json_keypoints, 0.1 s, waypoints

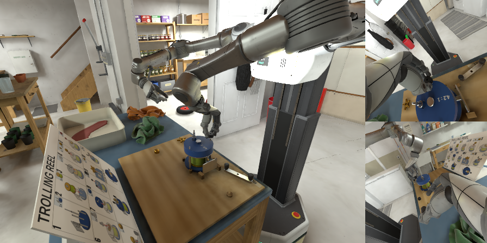R 537 -292 212, -71 41 -57, 50 87 0, 21, tips 15 24 122, 17 77 124, 7 47 80, -11 43 71. L 492 50 149, 0 0 -100, 97 26 0, 18, tips 16 -33 134, 25 -67 135, 7 -67 135, -11 -47 60. Base. Camera 852 558 498, -39 -82 -43, -89 44 -4
{"right": {"points": [622.3, -341.4, 280.6, 526.9, -310.2, 211.7, 547.5, -274.3, 211.8], "thumb": [15.4, 24.5, 122.0], "index": [16.9, 77.1, 123.8], "middle": [6.7, 47.1, 79.9], "ring": [-10.9, 43.3, 71.3]}, "left": {"points": [491.8, 50.4, 268.9, 509.8, 54.9, 148.8, 473.5, 45.2, 148.9], "thumb": [15.7, -33.2, 133.8], "index": [25.4, -67.2, 135.0], "middle": [6.7, -66.7, 135.2], "ring": [-10.7, -46.9, 60.2]}, "base": [0.0, 0.0, 0.000]}

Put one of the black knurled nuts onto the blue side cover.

{"right": {"points": [622.1, -341.9, 280.6, 527.0, -310.4, 211.4, 547.7, -274.5, 211.7], "thumb": [15.9, 24.3, 122.1], "index": [17.0, 77.4, 123.8], "middle": [6.7, 47.1, 80.0], "ring": [-10.9, 43.9, 71.2]}, "left": {"points": [491.1, 49.8, 263.8, 502.1, 52.5, 143.8, 479.6, 46.5, 143.9], "thumb": [14.7, -43.3, 130.9], "index": [24.6, -62.4, 133.5], "middle": [6.5, -61.2, 133.2], "ring": [-10.7, -46.3, 60.3]}, "base": [0.2, -0.1, 0.000]}
